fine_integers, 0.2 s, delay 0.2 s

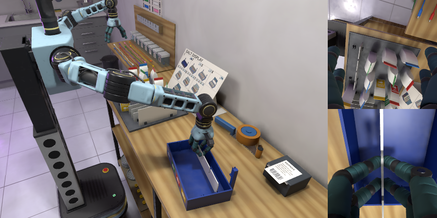R 472 -581 107, -1 -1 -100, -98 22 1, 0, tips 19 -6 130, 19 6 131, -19 6 130, -19 -6 130. L 420 379 312, 0 0 -100, 97 24 0, 112, tips 19 66 131, 19 -66 131, -19 -66 131, -19 66 131. Base. Camera 61 -1099 768, 35 74 -57, 90 -44 -1
47215,-58146,10661,19518,-24395,25,0,1860,-626,12995,1857,602,13113,-1857,620,13003,-1857,-621,13043,41984,37859,31150,-19300,-24751,-36,11170,1856,6610,13104,1857,-6610,13103,-1857,-6615,13100,-1857,6611,13102,0,0,0

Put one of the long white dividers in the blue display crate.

47179,-58189,7483,19518,-24397,34,0,1860,1575,11595,1857,-2982,10363,-1857,-2631,10522,-1857,2803,10453,41980,37844,31156,-19302,-24754,-31,11170,1856,6609,13105,1857,-6615,13100,-1857,-6615,13100,-1857,6611,13102,-3,-8,-1
